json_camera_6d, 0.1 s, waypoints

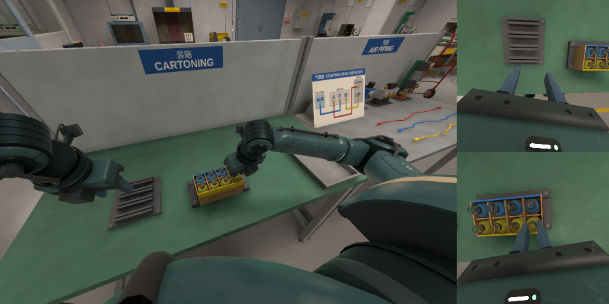R 31 70 520, -17 50 85, 88 -31 36, 17. L -274 93 367, -5 48 87, 99 -10 11, 50. Base. Head -23 41. Camera 496, 0 -75 -66
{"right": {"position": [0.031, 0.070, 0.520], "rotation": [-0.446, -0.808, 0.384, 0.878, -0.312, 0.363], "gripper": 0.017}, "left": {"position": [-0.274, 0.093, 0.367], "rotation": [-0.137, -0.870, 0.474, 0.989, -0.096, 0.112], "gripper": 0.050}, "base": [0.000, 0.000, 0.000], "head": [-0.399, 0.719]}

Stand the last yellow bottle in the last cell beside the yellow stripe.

{"right": {"position": [0.031, 0.079, 0.529], "rotation": [-0.449, -0.810, 0.378, 0.878, -0.321, 0.355], "gripper": 0.000}, "left": {"position": [-0.274, 0.092, 0.367], "rotation": [-0.137, -0.870, 0.474, 0.989, -0.095, 0.112], "gripper": 0.050}, "base": [0.000, 0.001, 0.001], "head": [-0.398, 0.719]}
